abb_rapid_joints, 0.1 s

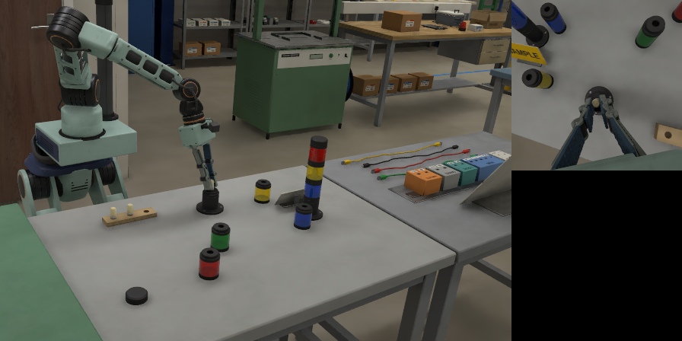R joints 35 48 76 119 -73 48 56, 496 193 89, 30 14 -94, 40 -92 -1, 15. Torso joints 296. Camera 1756 -725 787, -70 61 -39, 63 78 8
MoveAbsJ [35.4,47.6,75.5,119.1,-73.1,47.7,56.0], vmax, fine, tool0;
g_MoveTo 15.1;
Set_torso [296.0];

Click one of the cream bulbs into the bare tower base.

g_MoveTo 33.3;
